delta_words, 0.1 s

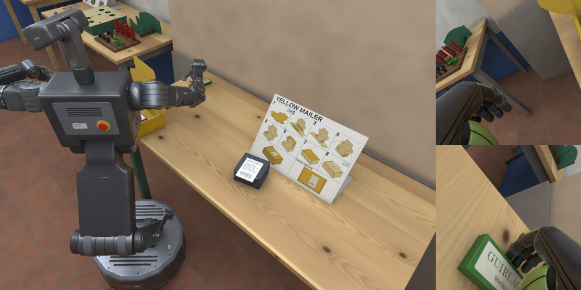R -117 992 1589, 31 93 21, -57 1 82, 51, tips 15 15 124, 20 82 125, 4 80 125, -12 79 121, -27 77 110. L -751 846 1280, 3 100 8, -43 8 -90, 69, tips 15 -5 124, 21 -89 125, 4 -89 125, -12 -89 122, -27 -91 109. Base. Camera 1808, 0 69 72, 100 0 0

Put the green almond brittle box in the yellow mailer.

R right 1 down 1 near 1 tipaway 0 close 1t500502500i501498500m500500500r500497500l500501500 L right 0 tipaway 0 open 1t500500500i500500500m500500500r500500500l500500500 B500500500
